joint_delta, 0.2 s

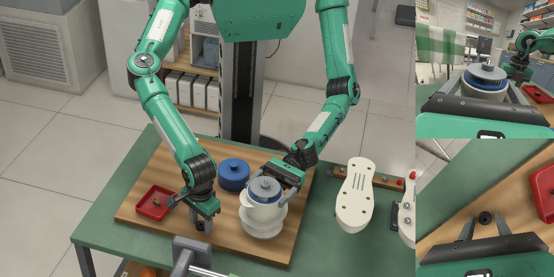R joints 76 26 -92 47 -94 75 -104, 770 -289 36, 0 1 -100, -80 -60 -1, 46. L joints 39 4 -45 66 97 -10 113, 778 -111 142, 68 -73 0, -73 -68 0, 98. Torso joints 656. Base. Camera 1753 -402 1184, -76 10 -64, 14 99 -1

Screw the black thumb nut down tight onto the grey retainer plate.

R500499501497501501498462 L504502494498496500508482 B500500500
